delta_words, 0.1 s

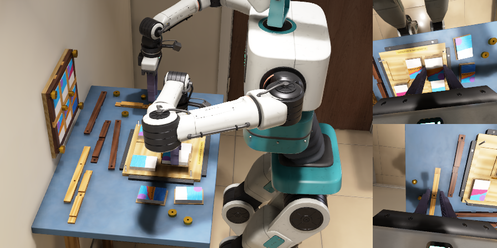R -100 1149 1683, 0 100 0, -14 0 -99, 31. L -15 1143 1356, -1 100 0, -10 0 -99, 54. Base. Camera 1207, 1 60 80, 100 -1 0

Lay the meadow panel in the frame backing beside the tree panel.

R right 0 L close 10 B500500500
